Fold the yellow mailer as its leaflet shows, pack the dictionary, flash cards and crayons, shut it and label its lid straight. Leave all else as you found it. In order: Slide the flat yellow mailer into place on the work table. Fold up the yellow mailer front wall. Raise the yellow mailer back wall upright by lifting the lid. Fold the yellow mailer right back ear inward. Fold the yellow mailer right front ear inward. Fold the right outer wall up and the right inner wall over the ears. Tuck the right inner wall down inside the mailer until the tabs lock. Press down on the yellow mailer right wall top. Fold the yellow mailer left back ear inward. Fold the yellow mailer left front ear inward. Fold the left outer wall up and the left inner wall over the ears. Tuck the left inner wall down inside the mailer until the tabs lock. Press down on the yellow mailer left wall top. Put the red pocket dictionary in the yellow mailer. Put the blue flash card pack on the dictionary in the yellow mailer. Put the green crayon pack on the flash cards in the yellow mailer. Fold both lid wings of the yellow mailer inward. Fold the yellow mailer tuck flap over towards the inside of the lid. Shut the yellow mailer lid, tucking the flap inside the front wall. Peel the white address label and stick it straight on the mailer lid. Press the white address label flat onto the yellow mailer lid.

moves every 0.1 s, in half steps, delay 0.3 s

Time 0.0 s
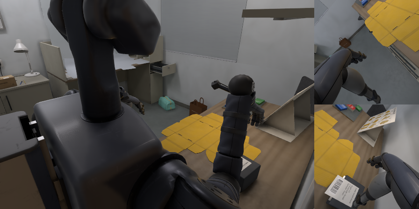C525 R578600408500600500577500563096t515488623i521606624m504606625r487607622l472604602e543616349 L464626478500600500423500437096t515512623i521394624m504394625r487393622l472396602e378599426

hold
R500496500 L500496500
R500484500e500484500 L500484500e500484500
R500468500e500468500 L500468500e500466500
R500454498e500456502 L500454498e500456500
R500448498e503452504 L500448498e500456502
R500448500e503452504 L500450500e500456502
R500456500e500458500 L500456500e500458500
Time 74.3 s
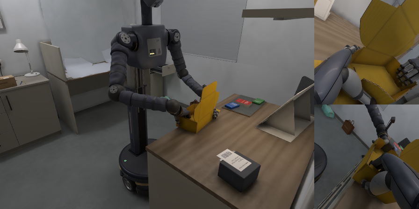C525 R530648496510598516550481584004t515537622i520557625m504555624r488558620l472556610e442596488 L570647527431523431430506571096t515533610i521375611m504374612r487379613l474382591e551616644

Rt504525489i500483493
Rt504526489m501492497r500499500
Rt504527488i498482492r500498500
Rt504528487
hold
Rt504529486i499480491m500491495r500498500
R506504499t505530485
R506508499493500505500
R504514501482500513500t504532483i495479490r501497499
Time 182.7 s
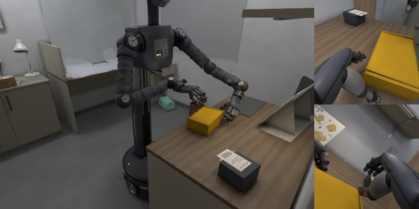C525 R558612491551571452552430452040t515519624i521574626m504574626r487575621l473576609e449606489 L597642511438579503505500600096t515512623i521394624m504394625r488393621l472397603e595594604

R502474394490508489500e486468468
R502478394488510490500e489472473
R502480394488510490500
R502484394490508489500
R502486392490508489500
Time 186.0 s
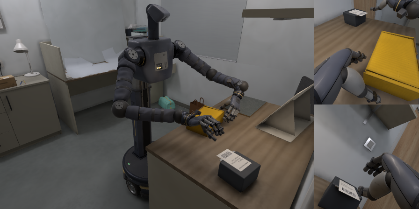C525 R561623424553547429528412462040t515519624i521574626m504574626r487575621l473577609e448617474 L597642511438579503505500600096t515512623i521394624m504394625r488393621l472397603e602611608

R500524500e500524500 Le506516501
R500520502e500518500 Le504514499
R500514500e500512500 L500502500
L500502500
hold
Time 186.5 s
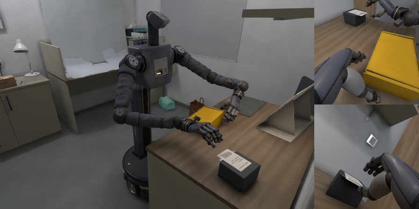C525 R561631424553547429528412462040t515519624i521574626m504574626r487575621l473577609e448624474 L597642511438579503505500600096t515512623i521394624m504394625r488393621l472397603e604616608

hold
hold
hold
hold
hold
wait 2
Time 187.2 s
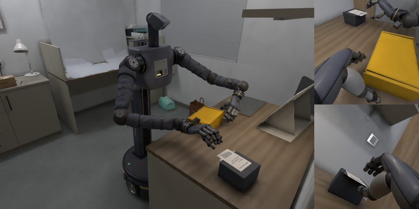C525 R561632424553547429528412462040t515519624i521574626m504574626r487575621l473577609e448625474 L597642511438579503505500600096t515512623i521394624m504394625r488393621l472397603e604616608

R508510485498502500500t500505501i500494500m500494500r500495500l500495500
R515520467
R522520464500502500500i500494500r500495500l500495500
R522514472t500506500i500494500m500494500r500495500l500495500
R517508483t500506500i500494500m500494500r500495500l500495500
R511504490t500506500i500494500m500494500r500495500l500495500
Rt500506500i500494500m500494500r500495500l500495500
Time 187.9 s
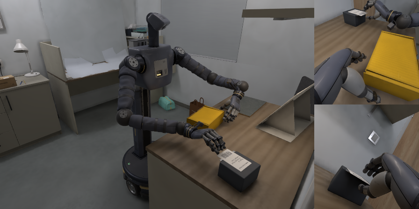C525 R565636418552547428528412462028t515524625i521567626m504568626r487569621l473571609e454626475 L597642511438579503505500600096t515512623i521394624m504394625r488393621l472397603e604616608

Rt500506500i500494500m500494500r500495500l500495500
R500500500t500506500i500494500m500494500r500495500l500495500
Rt500506500i500493500m500494500r500495500l500495500
Rt500506500i500493500m500494500r500495500l500495500
Rt500506499i500494499m500494499r500495500l500495500
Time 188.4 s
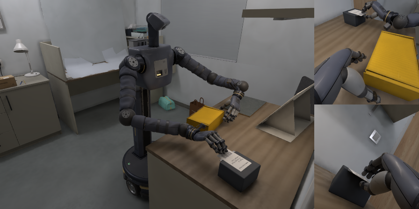C525 R566636416552547428527412462010t515534625i521558626m504558626r487561622l473563609e456626475 L597642511438579503505500600096t515512623i521394624m504394625r488393621l472397603e604616608

Rt500506499i500496499r500495500l500495500
Rt502516494i499490496m500496498r500490500l500491500
Rt504531485i498482492m501492496
Rt506541475i497476487m501489493
R500502500t506539476m501488492r502492496
